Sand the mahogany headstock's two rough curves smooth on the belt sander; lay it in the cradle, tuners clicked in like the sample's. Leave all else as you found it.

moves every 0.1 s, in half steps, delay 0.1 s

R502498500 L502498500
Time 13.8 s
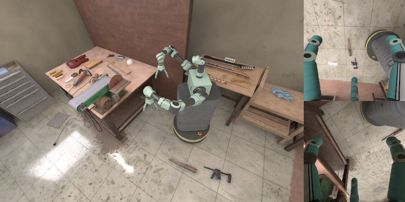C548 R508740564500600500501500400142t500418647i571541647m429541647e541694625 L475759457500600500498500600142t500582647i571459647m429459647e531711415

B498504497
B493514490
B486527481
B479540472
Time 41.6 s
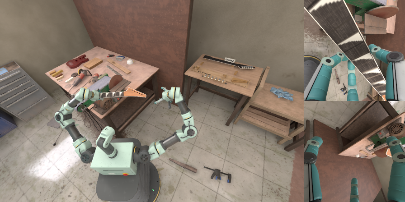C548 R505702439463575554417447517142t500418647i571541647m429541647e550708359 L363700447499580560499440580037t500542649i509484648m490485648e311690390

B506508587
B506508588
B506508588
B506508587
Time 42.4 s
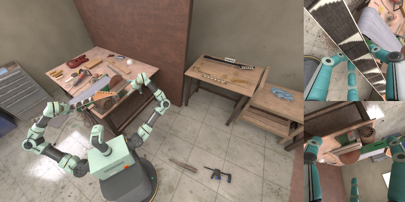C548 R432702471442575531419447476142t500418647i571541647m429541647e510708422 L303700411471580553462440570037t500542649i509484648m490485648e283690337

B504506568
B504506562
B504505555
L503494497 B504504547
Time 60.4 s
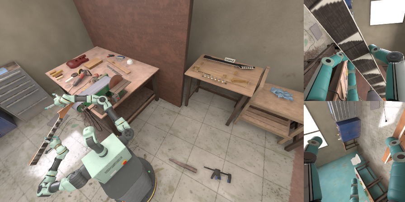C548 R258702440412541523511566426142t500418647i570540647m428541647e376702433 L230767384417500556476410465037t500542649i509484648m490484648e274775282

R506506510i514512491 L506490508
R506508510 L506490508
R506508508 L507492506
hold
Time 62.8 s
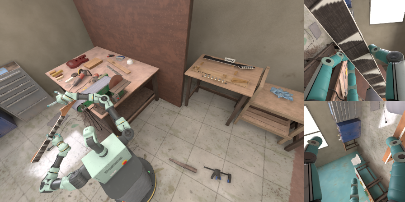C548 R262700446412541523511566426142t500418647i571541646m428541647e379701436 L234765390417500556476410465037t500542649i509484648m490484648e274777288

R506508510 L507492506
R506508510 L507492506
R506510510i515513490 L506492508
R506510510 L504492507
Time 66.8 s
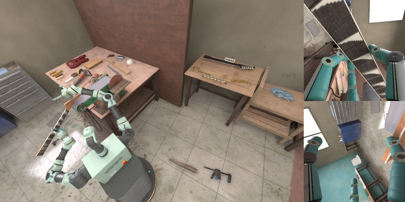C548 R270695459412541523511566426142t500418647i571540647m428541647e386701440 L242759403417500556476410465037t500542649i510484648m490484648e275778304

R506506510 L508494508
R504508509 L508494508
R504508509 L507494506
R504508509 L507494506
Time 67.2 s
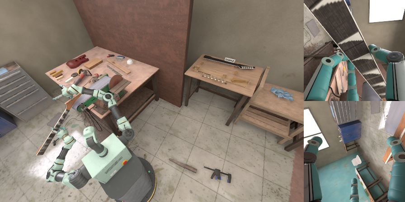C548 R271694460412541524511566426142t500418647i571541646m428541647e386701441 L243758404417500556476410465037t500542649i510484648m490484648e275778306

R506508510i515513490 L506494508
R506508510 L506494508
R506508510 L506494508
R506508510 L506494508
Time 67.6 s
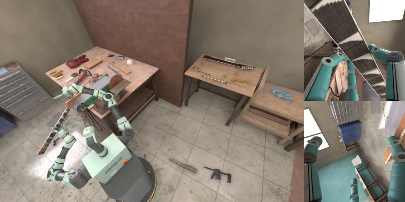C548 R272693461412541523511566426142t500418647i571541646m428541647e387701441 L244758405417500556476410465037t500542649i510484648m490484648e275778307

R506508512 L506494508
R506508512i514513490 L506494508
R506508512 L506494508
R506508510i514512490 L506494508
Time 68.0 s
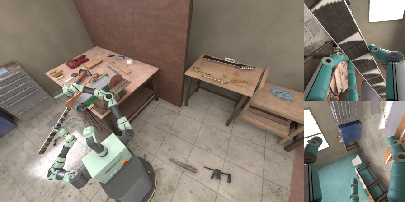C548 R273692463412541523511566426142t500418647i571541646m428541647e387700441 L245757407417500556476410465037t500542649i509484648m490484648e276778309

R506508510 L506494508
R506508510 L506494508
R506508510 L506492508
R506508510 L506492508
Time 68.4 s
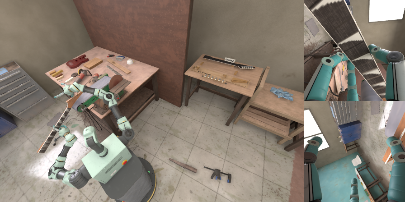C548 R274692464412541523511566426142t500418647i571541646m428541647e388700441 L246756408417500556476410465037t500542649i509484648m490484648e276778311

R506508510 L506492508
R504508509i514512491 L506494508
R502510509
L503496503
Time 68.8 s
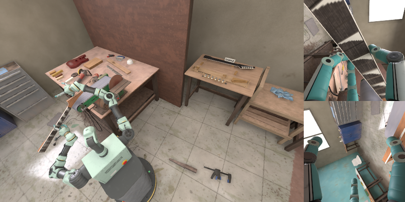C548 R275691466412541523511566426142t500418647i571541647m428541647e389700442 L247756410417500556476410465037t500542649i510484648m490484648e277778313

hold
hold
hold
Ri515513490
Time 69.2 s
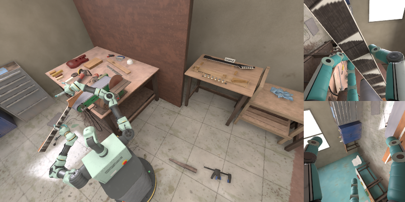C548 R275691466412541524511566426142t500418647i571541647m428541647e389700442 L247755410417500556476409465037t500542649i510484648m490484648e277778314

R500510502 L504498501
R503508505i515513489 L505496505
R504508507 L506494508
R504508509 L506494508
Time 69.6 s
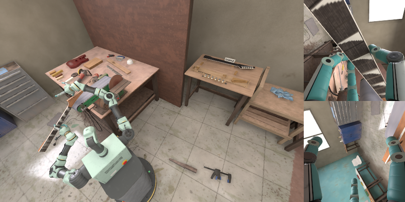C548 R276691466412541524511566426142t500418647i571541647m428541647e389700442 L247755410417500556476410465037t500542649i510484648m490484648e277778314

R506506510 L506492508
R504506509 L506494508
R504506509 L506492508
R504506509 L506494508
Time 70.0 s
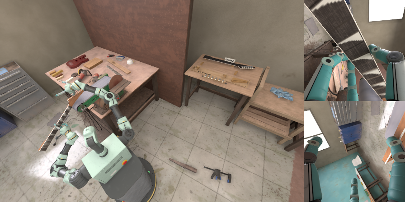C548 R277690468412541523511566426142t500418647i571541646m428541647e389700442 L248754412417500556476410465037t500542649i510484648m490484648e277778316

R504508509 L506494508
R504508507 L507494506
R504508509 L506494508
R506506510 L508492508
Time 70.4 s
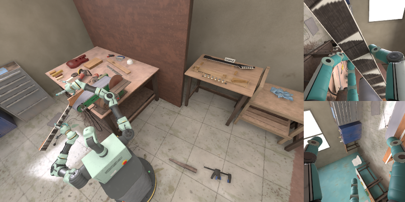C548 R277690469412541523511566426142t500418647i571542646m428541647e389700442 L249754413417500556476410465037t500542649i510484648m490485648e278778317

R508506510 L510492511
R508506510i515510491 L512490511
R506508508
R503510507 L503496505
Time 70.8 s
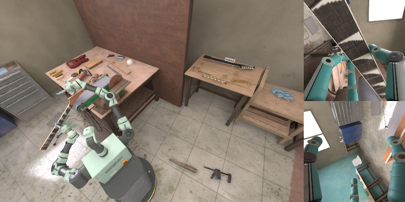C548 R278689470412541524511566426142t500418647i572541647m428541647e390699442 L250753414417500556476410465037t500542649i510484648m490485648e278778319

R499510506i514512490 L501498502
R499510506 L501498502
L501496502
R501508504i514513490 L503496503
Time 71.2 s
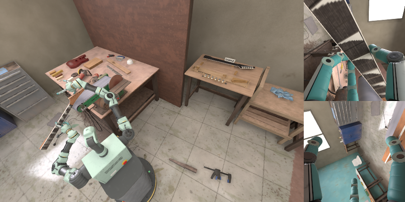C548 R279688471412541523511566426142t500418647i571540647m428541647e390699442 L251753415417500556476410465037t500542649i509484648m490485648e278778320

R503508505 L503496503
R503508505i514513490 L503496503
L503496503
R501510504i514513490
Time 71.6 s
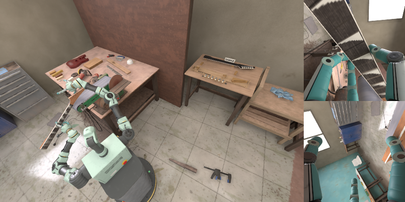C548 R279688472412541523511566426142t500418647i571540647m428541647e390699442 L251752416417500556476410465037t500542649i510484648m490485648e279778321

hold
R501506502i513514490
R507490496
R515472487 L499496496500500500500
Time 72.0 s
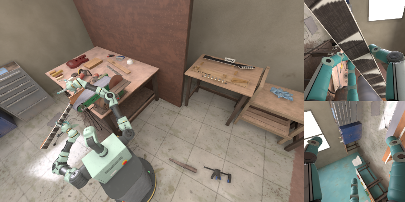C548 R280688472412541523511566426142t500418647i571541646m428541647e390699442 L251752416417500556476410465037t500542649i509484648m490485648e279778321

R522468466502502500500 L490482481498500501500
R526474442509502498500i510507493 L477464460495500503500
R532488409516504493500i501499500 L460438435492500508500
R535500377523504491500i491490507e546460498 L450422414488500509500
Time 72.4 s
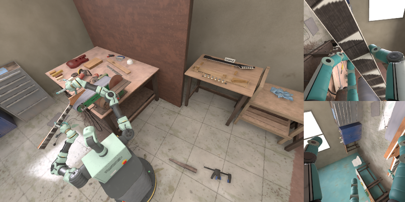C548 R283684465413541526511568428142t500418647i583553638m428541647e395695442 L248749412417501556477408467037t500542649i510484648m491484648e276775317

R537514361527504488500i489489508 L441414402485500511500
R537524352529502488500i491491506 L437410399483500512500
R536532354530500486500 L435410399483500512500
R534538356528498486500 L435410399482500514500
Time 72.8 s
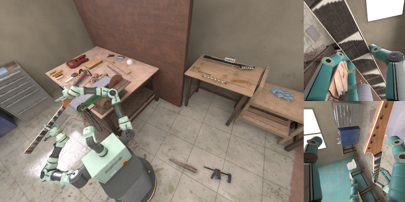C548 R288686446415542533514577438142t500418647i573542646m428541647e401689441 L239738398417501556482405475037t500542649i510484648m491484648e271767306

R533542360528496484500 L435410399480500514500
R532548362530494485500 L437408399478500515500
R532552362531492483500 L437408399476498517500
R531558366531490483500 L439406401473498520500
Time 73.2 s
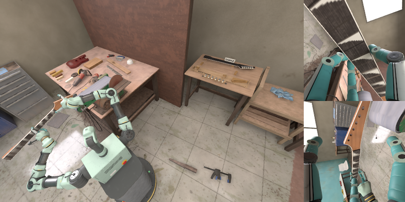C548 R292694424418543538521585451142t500418647i572541646m428541647e402681435 L228724382417501556490402486037t500542649i510484648m491484648e267755289

R529564369531488483500 L442410406468500523500
R527572375531486483500 L448412416463500526500
R525580376531484483500e456470432 L460424433461500528500
R522584382531480481500e451474429 L475438457459500527500
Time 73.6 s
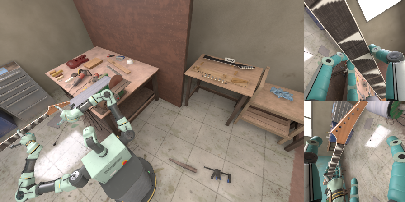C548 R296704403420543541532589469142t500418647i572541646m428541647e398675426 L218711367417501556502400505037t500542649i510484648m491484648e268744274

R520592388532478479500 L495458486458500529500
R517598393532476479500 L513472513458500529500
R513606400532474479500 L530486538458500529500
R509610408532470477500 L544496560458500529500
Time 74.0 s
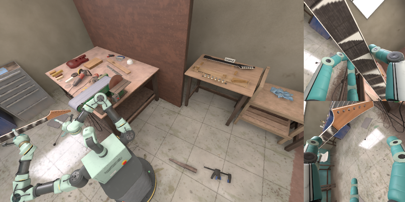C548 R299722382420545539546588492142t500418647i572541646m428541647e387670412 L217704366417501556519407530037t500542649i510484648m491484648e268737272

R505614419532468477500 L557502579458500529500
R502616431531466474500 L568508594458500529500
R496616446531466474500 L578510607458500529500
R491614459531466474500e436542467 L582510614459500527500
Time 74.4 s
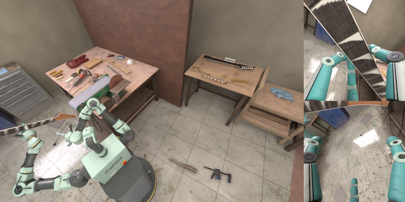C548 R299738371420549534556582513142t500418647i572541646m428541647e379673405 L225706377417501556531419549037t500542649i510484648m491485648e267736281

R483612476530466476500e440546476 L585506619461500528500
R477608495532466477500e446548485 L587502621461500528500
R468596521534468479500 L587496621463500528500
R460582546536470480500 L587490621461500528500
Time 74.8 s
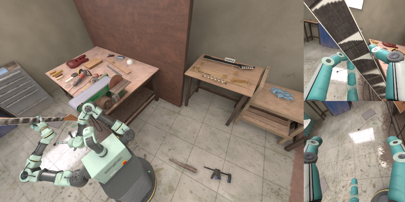C548 R296757368421555528561569538142t500418647i572541646m428541647e369679400 L237708396417501555542437566037t500542649i509484648m490485648e266733300

R451552577537478484500 L587480621461500528500
R445520602537486492500e497520530 L587472619461500528500
R445484619535498500500e512502529 L586458617461500528500
R451456622531504507500e519492523 L583448612459500527500
